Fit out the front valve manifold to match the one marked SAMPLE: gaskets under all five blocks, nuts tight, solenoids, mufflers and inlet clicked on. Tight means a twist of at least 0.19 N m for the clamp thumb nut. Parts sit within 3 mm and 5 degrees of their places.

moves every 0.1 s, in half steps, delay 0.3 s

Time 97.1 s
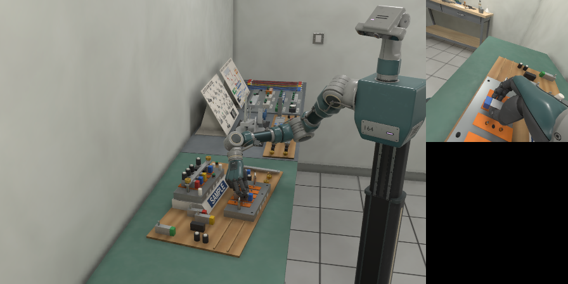C522 R530718653534593487468498405020t515530624i523564625m506564625r490543556l478542551e594672712

Rt500499500m500501500r500498507l501498506
R502486498l501500504
R502466498m500501500l500500502
R502456504r500500502l500500502
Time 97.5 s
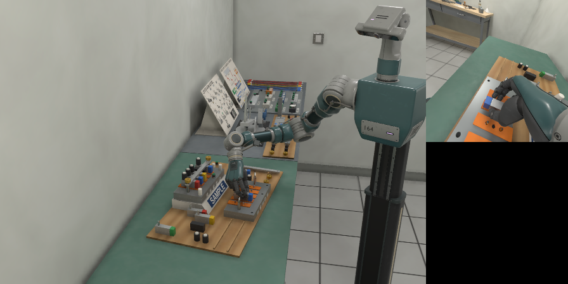C522 R530718653534593487468498405024t515527624i523566625m506566625r490541558l478541553e594672712

R502456514500498502500r500500502
R503468528502498504500t500497500i500503500m500503500r500500502
R505484545501498506500r500500502l500500501
R509498563503496510500
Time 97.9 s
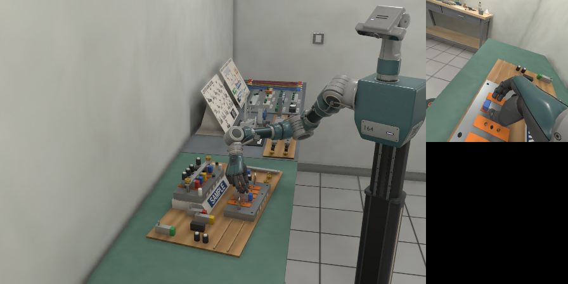C522 R530711654534593487468498405025t515527624i523566625m506567625r490540563l478540557e594671713

R511508584505494513500r500500501l501500501
R512514596504494515500
R511516600504494515500l501499501
R511516600504494515500
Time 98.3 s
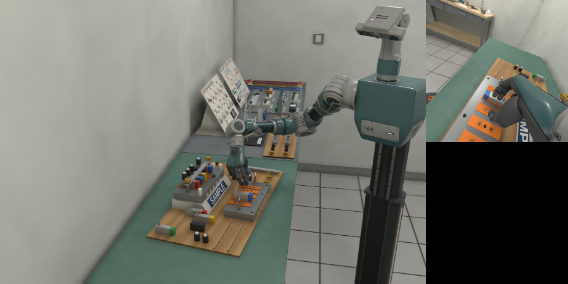C522 R531708665528595489470498405030t515524624i523569625m506570625r490540566l478540558e598668717

R512516598506494515500
R510516598506494515500
R510514598506492515500
R510514596506492515500
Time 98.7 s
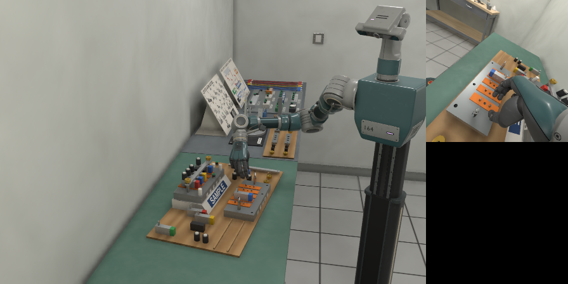C522 R532711685519598492474497403030t515524624i523569625m506570625r490540566l479539559e607666720

R512514594507494513500
R511516584507496511500
R507518567505496511500
R505520543503496506500
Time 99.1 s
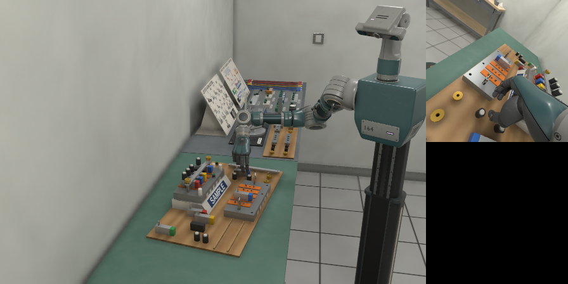C522 R534715709507600497480498402031t515524624i523569625m506570625r490540566l479539560e612663723

R504522523504498504500
R501518506
hold
hold
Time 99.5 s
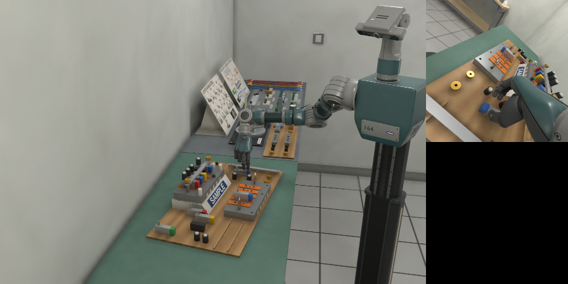C522 R535720722500600499483499402031t515524624i523569625m506570625r490540566l479539560e613662724

hold
R500500498
hold
hold
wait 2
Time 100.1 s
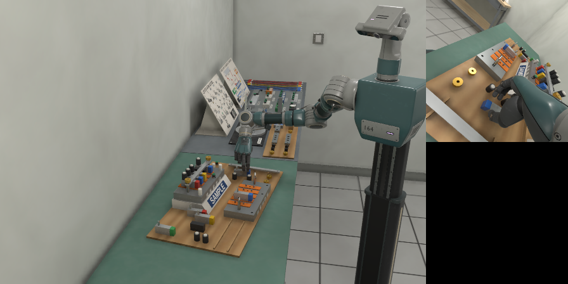C522 R535721723500600500482500402031t515524624i523569625m506570625r490540566l479539560e612662724

R499498494
hold
hold
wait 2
R500500496
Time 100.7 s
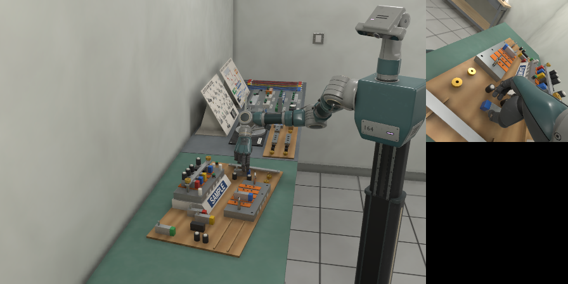C522 R535721723500600500482500402031t515524624i523569625m506570625r490540566l479539560e612663724

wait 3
R500512502500498498500
R501524506500496498500
R502528504500496500500
R500522498
R500512496
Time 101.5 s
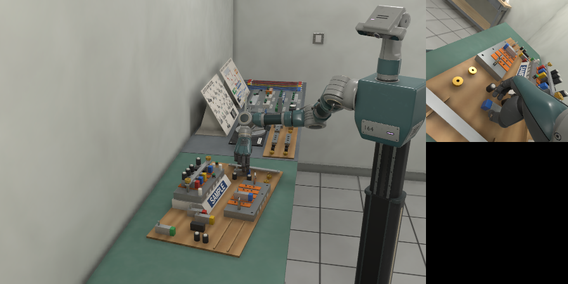C522 R535723723500600500483500401031t515524624i523569625m506570625r490540566l479539560e612663723

hold
hold
Rt500503500i500497500m500498500
Rt500505500i500495500m500496500
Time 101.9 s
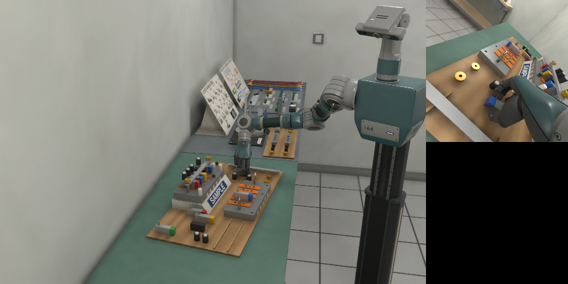C522 R535727724500600500485500401031t515524624i523569625m506570625r490540566l479539560e610664722

Ri500495500m500496500
Rt500504500i500495500m500495500
Rt500504500i500495500m500496500
Rt500504500i500495500m500496500
Rt500499500i500500499m500495500
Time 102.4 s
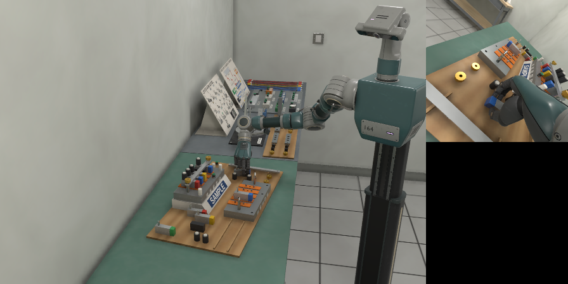C522 R535727724500600500485500401023t515528624i523565625m506567625r490540566l479539560e610664722

Rt500501499i500498499m501500500
Rt501510497i499494498m500498498r500500499l500500499
Rt502518495i499491498m500495497r500500497l500500497
R500494498t502522493i498489497m499491496
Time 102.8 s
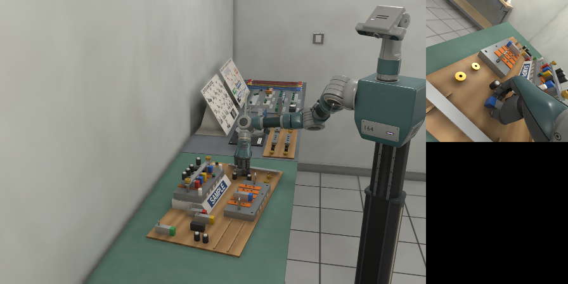C522 R535727724500600500485500401018t515530625i524562626m506563625r490540566l479539560e610664722

R500476498t502520494r500500497l501500497
R500454496r500500497l501501497
R501440490
R502436482500502500500r500500497l500500498
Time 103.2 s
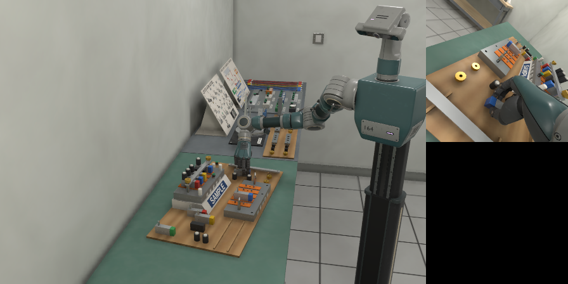C522 R535727724500600500485500401015t515532624i524561626m506562625r490540564l479539557e610664722

R503440468500504500500r500500497l500500498
R505446454500506500500
R509454439500508500500
R510460427500510500500i499488496m500492497r500501498l500501499
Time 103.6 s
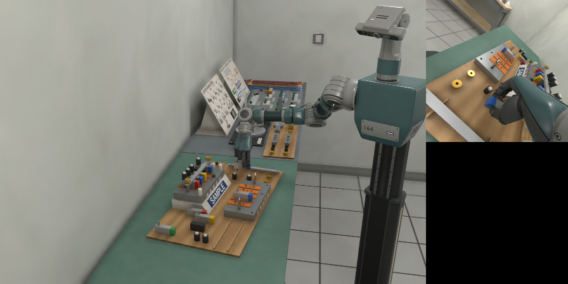C522 R535716722500600500484500401015t515532624i523561626m506562625r490540560l479540554e613661725

R511466413498510500500e520522484
R512468405498510500500e515536473
R512474405498512500500i498489496r499501499l500501499e513534475
R514480411500512500500e512524481
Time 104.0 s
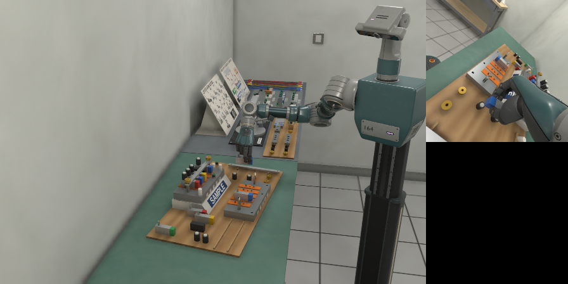C522 R537706710500600501479501402015t515532624i524561626m506562625r490540558l479540552e619661725

R512490423500510500500
R509502435498508500500r500502499
R508516449498506500500
R506528460500504500500
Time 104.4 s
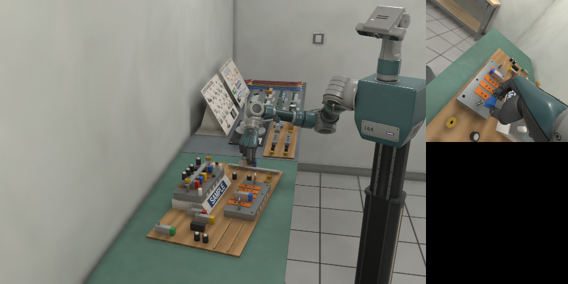C522 R539701693500600500471500404015t515532624i524561626m506562625r490541556l478541551e623668720

R505540474
R503550486
R503546494
R502536498
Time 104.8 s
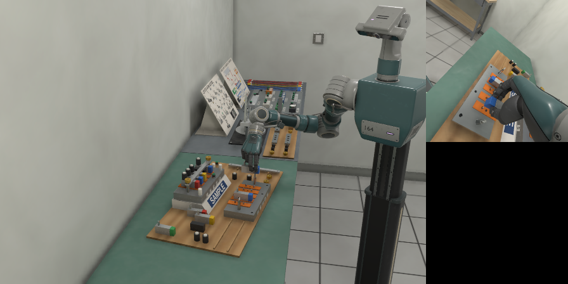C522 R541703680500600500466501406015t515532624i524561625m506562625r490543556l478542551e625671716

R502520498
hold
Rt504519493
hold
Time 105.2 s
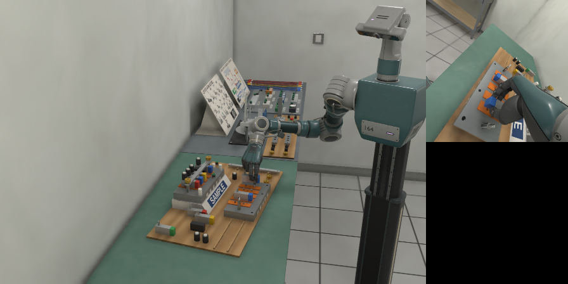C522 R541713678501600500466500406015t515532624i524561625m506562625r490543556l478542551e626674714

hold
R500500498
hold
hold
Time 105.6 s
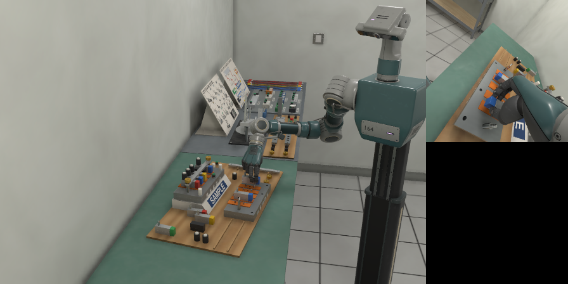C522 R542714678500600500466500406015t515532624i524561625m506562625r490543556l478542551e626674713

hold
R502502502498504504500
R506506505497506508500
R506508503497504506500
R502510498
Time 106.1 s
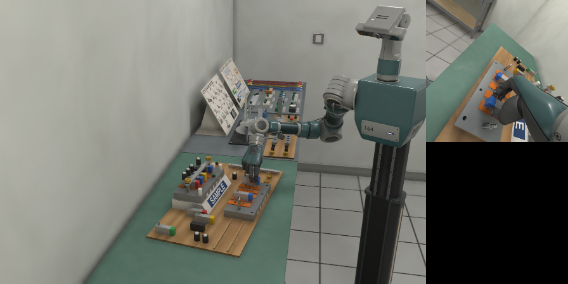C522 R541714678500600500466500406015t516532624i524561625m506562625r490543556l478542551e626674713

R498510498
R500510498
R502508498
R502506498
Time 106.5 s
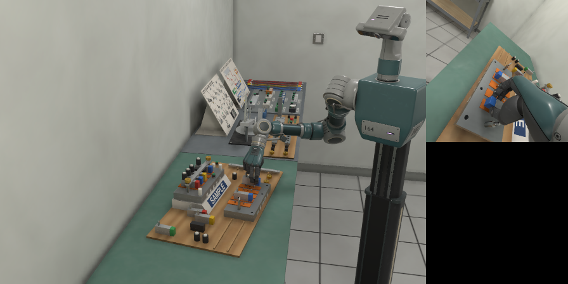C522 R542716679497600498463497407015t516532624i524561625m506562625r490543556l478542551e630675712

R500506498
R500508498
hold
hold
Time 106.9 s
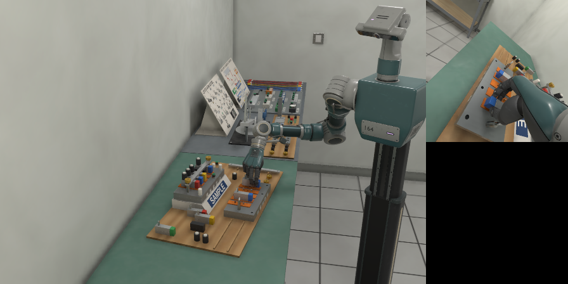C522 R542718679497600498463497407015t516532624i524561626m506562625r490543556l478542551e630676711

Rt503519494i498488496
hold
hold
hold
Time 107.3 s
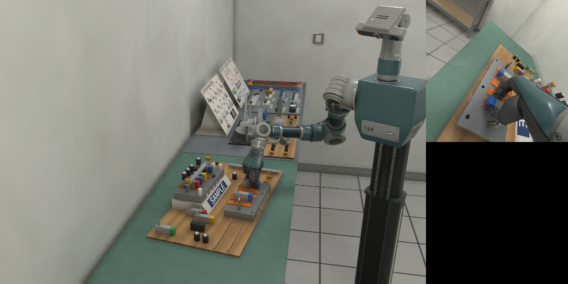C522 R542719679497600498463497407015t516532624i524561625m506562625r490543556l478542551e630676711

hold
R502500500
hold
hold
Rt502514496i498491497m499494498
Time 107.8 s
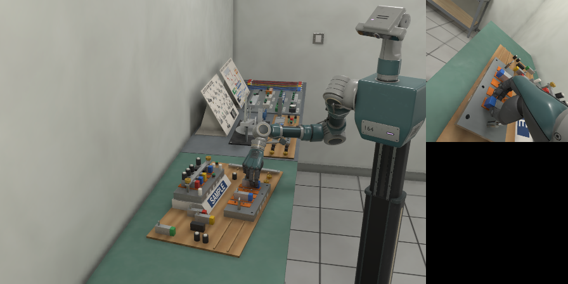C522 R542719679497600498463497407015t516532624i524561625m506562625r490543556l478542551e630676711

Rt501505499i499497499m500498499
Rt500499500i500501500m500501500
Rt500499500i500501500m500501500
Rt500498500i500502500m500502500
